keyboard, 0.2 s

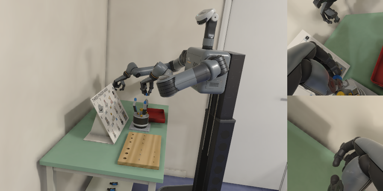R -164 510 1792, 1 100 0, -99 1 16, 7, tips 17 30 107, 25 63 109, 6 44 75, -13 40 67. L 60 437 1530, 4 100 3, 80 -1 -60, 6, tips 17 -36 123, 24 -58 124, 6 -57 124, -13 -42 57. Base. Camera 679, 2 29 96, 100 -8 0

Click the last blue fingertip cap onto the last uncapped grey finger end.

L> f10 x6
